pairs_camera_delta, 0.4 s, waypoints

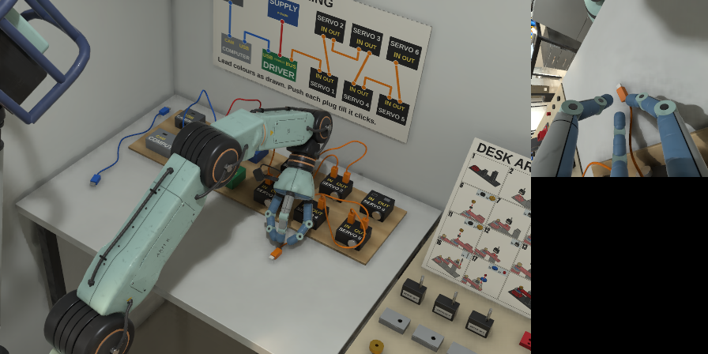R 37 129 1595, -25 96 -9, 17 14 98, 22, tips 0 -19 147, 17 9 146, -17 10 146. Base. Camera 1152, 5 -77 -64

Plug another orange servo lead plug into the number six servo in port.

position x=-8 y=+26 z=-4 grip=+2 thumb thumb_x=+0 thumb_y=-1 thumb_z=+0 index index_x=+1 index_y=+1 index_z=+0 middle middle_x=-1 middle_y=+0 middle_z=+0 | base forward=+0 left=+0 turn_left=+0.0
